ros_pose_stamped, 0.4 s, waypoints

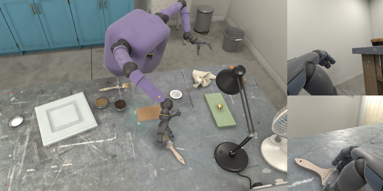R 723 -602 918, 61 -20 -77, -23 -97 6, 47, tips 17 10 106, 26 73 107, 7 73 107. L 492 368 841, 66 -39 -64, -74 -47 -48, 83, tips 17 15 102, 26 -96 105, 7 -96 105. Camera 1020 -1233 2010, -40 56 -73, 81 58 -1
right_pose: {position: {x: 0.7231, y: -0.6024, z: 0.9180}, orientation: {x: 0.934, y: -0.101, z: 0.335, w: 0.068}}
right_gripper: {position: 0.0475}
right_thumb: {thumb_x: 0.0174, thumb_y: 0.0101, thumb_z: 0.1057}
right_index: {index_x: 0.0263, index_y: 0.0731, index_z: 0.1065}
right_middle: {middle_x: 0.0072, middle_y: 0.0731, middle_z: 0.1065}
left_pose: {position: {x: 0.4922, y: 0.3676, z: 0.8407}, orientation: {x: -0.745, y: 0.514, z: -0.425, w: 0.031}}
left_gripper: {position: 0.0826}
left_thumb: {thumb_x: 0.0169, thumb_y: 0.0150, thumb_z: 0.1022}
left_index: {index_x: 0.0263, index_y: -0.0961, index_z: 0.1046}
left_middle: {middle_x: 0.0072, middle_y: -0.0961, middle_z: 0.1046}

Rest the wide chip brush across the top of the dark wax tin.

right_pose: {position: {x: 0.7202, y: -0.6021, z: 0.9180}, orientation: {x: 0.936, y: -0.098, z: 0.332, w: 0.061}}
right_gripper: {position: 0.0244}
right_thumb: {thumb_x: 0.0170, thumb_y: 0.0215, thumb_z: 0.1047}
right_index: {index_x: 0.0263, index_y: 0.0626, index_z: 0.1055}
right_middle: {middle_x: 0.0072, middle_y: 0.0667, middle_z: 0.1066}
left_pose: {position: {x: 0.4923, y: 0.3669, z: 0.8408}, orientation: {x: -0.744, y: 0.514, z: -0.425, w: 0.031}}
left_index: {index_x: 0.0263, index_y: -0.0971, index_z: 0.1048}
left_middle: {middle_x: 0.0072, middle_y: -0.0961, middle_z: 0.1048}
